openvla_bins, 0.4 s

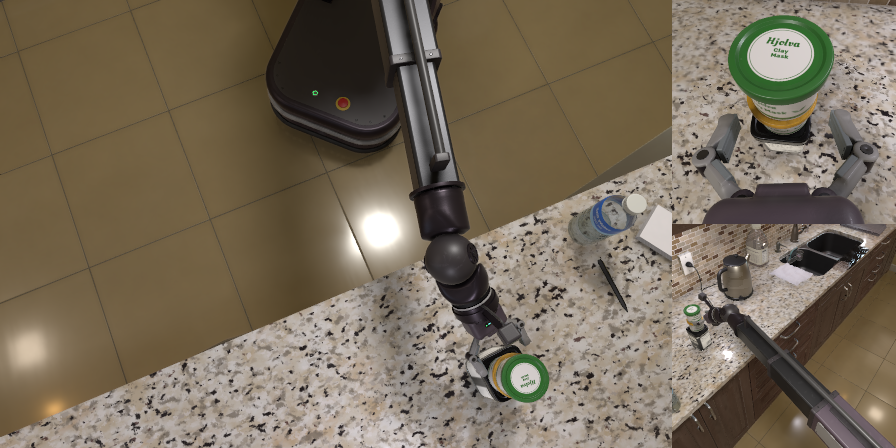R 261 208 896, 49 81 32, -83 55 -12, 70. Camera 2020, 0 -22 -98

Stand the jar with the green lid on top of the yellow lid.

101 85 119 107 142 125 255
